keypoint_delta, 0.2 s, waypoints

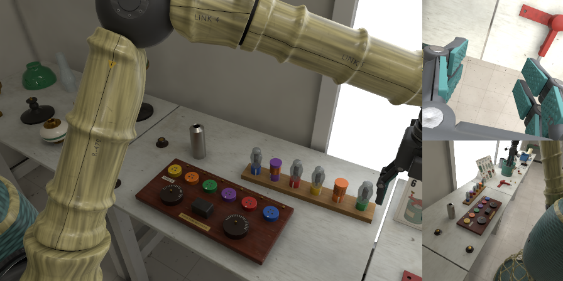R 347 511 444, 0 100 0, 84 0 -54, 68. Camera 852, -3 62 79, 100 5 0

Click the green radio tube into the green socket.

R496525542524501500477501501
